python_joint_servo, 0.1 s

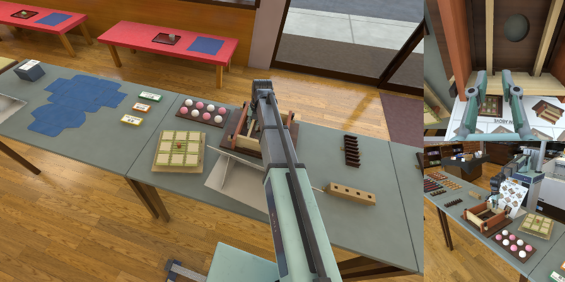R joints -19 87 126 125 0 -87 15, 723 227 134, 0 0 -100, 6 -100 0, 24. Torso joints 704. Base. Camera 25 195 886, 57 20 -79, 33 -94 0
arm.servo_j([-0.327, 1.526, 0.126, 0.125, -0.005, -1.524, 0.269])
arm.gripper.move(0.024)
torso.move(0.704)
base.move(0.000, 0.000, 0.000)

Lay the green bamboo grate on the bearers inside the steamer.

arm.servo_j([-0.451, 1.526, 0.120, 0.119, -0.001, -1.523, 0.327])
